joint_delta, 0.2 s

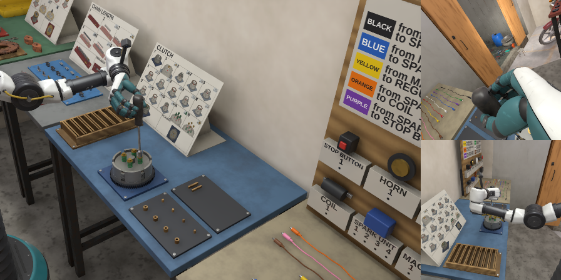R joints 52 1 44 -73 -106 165, 567 -423 1143, 36 -85 -38, -92 -39 0, 26, tips 13 28 123, 22 67 126, 4 70 126, -12 67 122, -28 64 109. Torso joints 432. Base. Camera 63 -1514 1852, 48 67 -57, 84 -54 7

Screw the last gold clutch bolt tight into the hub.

R471500556496521469485t505527491i499482494m500489496r501492498l500501500 B500500500
